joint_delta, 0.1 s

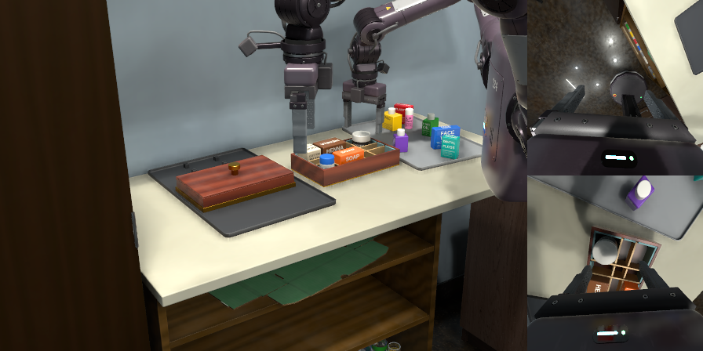R joints -6 121 -12 105 -63 24 50, 385 -496 104, 0 0 -100, -87 49 0, 87. L joints 159 27 -140 96 -81 56 135, 463 226 331, 0 0 -100, 0 -100 0, 110. Torso joints 703. Base. Camera 345 1234 682, 17 -91 -39, -99 -17 -4

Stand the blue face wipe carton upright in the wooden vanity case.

R623519353541520498374500 L500500499499500500499500 B500500500
